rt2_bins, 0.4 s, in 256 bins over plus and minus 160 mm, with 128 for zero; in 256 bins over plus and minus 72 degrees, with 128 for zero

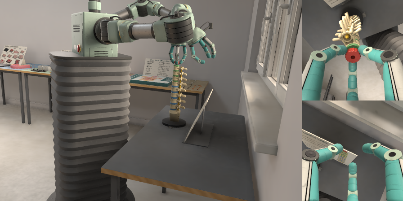R 451 -410 437, 52 -29 -80, -69 -69 -20, 44, tips 0 -30 146, 26 15 147, -26 15 146. L 485 -107 383, 0 0 -100, -63 -78 0, 27, tips 0 21 147, 17 -11 147, -20 -12 147. Base. Camera -354 -1344 523, 47 85 -25, 88 -47 5

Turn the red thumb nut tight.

0 128 128 128 128 128 128 177 128 128 128 128 128 128 128 128 128 128 128 128 128 128 47 238 128 119 125 121 133 124 139 135 123 128 128 128
